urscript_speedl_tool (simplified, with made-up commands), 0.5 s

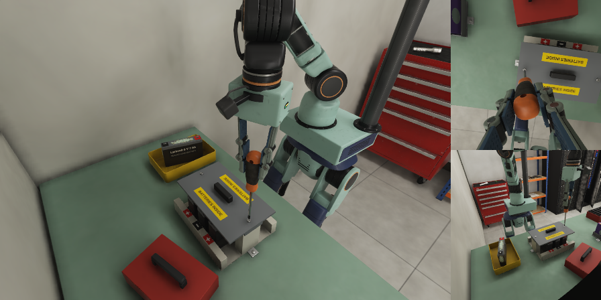R 59 342 397, 0 100 0, -87 0 50, 31. Base. Camera 636, 0 61 80, 100 0 0

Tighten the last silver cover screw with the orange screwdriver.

speedl(in_tool([0.000, 0.001, 0.017, -0.01, 0.00, -0.47]), a=5)
rq_move(255)
set_base([0.000, 0.000, 0.000])
